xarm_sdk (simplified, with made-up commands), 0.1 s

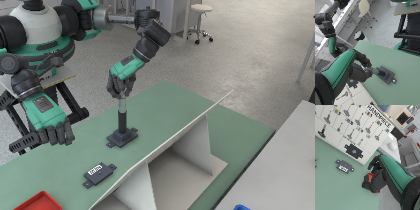R 530 -237 154, 3 6 -100, 100 0 3, 11, tips 17 28 106, 17 66 107, 7 44 74, -10 40 66, -21 40 59. L 500 13 183, 1 0 -100, 50 87 0, 12, tips 15 -32 124, 23 -59 125, 6 -61 125, -10 -43 56, -22 -42 51. Base. Camera 1065 -528 656, -51 66 -55, 76 64 6
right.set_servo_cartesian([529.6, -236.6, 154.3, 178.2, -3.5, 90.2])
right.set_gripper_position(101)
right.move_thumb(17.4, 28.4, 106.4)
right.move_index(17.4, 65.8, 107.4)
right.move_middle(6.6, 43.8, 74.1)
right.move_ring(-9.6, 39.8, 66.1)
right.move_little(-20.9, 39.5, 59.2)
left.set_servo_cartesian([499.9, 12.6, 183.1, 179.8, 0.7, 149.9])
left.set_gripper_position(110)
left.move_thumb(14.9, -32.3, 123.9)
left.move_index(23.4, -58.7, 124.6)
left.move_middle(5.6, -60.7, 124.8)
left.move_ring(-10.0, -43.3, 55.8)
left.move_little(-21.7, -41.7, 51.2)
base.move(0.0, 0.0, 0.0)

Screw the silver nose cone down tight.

right.set_servo_cartesian([529.8, -237.1, 153.2, 178.3, -3.6, 90.2])
right.set_gripper_position(98)
right.move_thumb(17.4, 28.8, 105.7)
right.move_index(16.9, 65.8, 107.3)
right.move_middle(6.5, 43.9, 73.6)
right.move_ring(-9.6, 39.7, 66.1)
right.move_little(-21.5, 39.6, 58.8)
left.set_servo_cartesian([499.9, 11.0, 182.7, 179.8, 0.6, 124.9])
left.set_gripper_position(0)
left.move_thumb(13.9, -36.3, 122.9)
left.move_index(23.4, -57.7, 124.6)
left.move_middle(5.6, -58.7, 123.8)
left.move_ring(-10.1, -43.6, 55.5)
left.move_little(-21.1, -40.8, 52.0)
base.move(0.2, 0.0, 0.0)
